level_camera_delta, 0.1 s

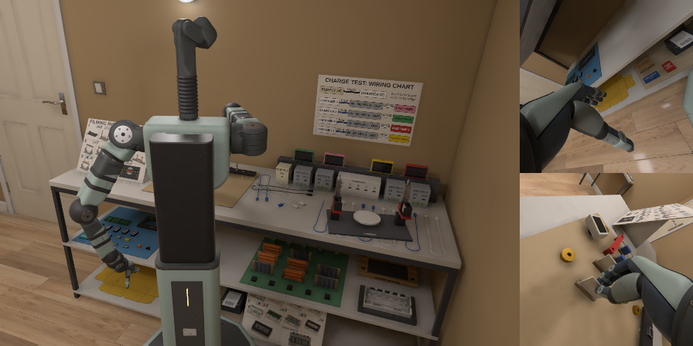R -280 780 1701, 3 100 0, -95 3 32, 0, tips 13 34 104, 20 44 105, 6 45 105, -8 34 51. L -531 1093 1294, 2 100 1, 4 1 -100, 81, tips 13 10 103, 18 -89 104, 3 -90 105, -11 -90 102. Base. Camera 1620, 1 40 92, 100 -3 0

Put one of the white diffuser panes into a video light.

R500490500t502517492i497491496m498492495r500500498 L500500500500500500500t500500500 B500500500
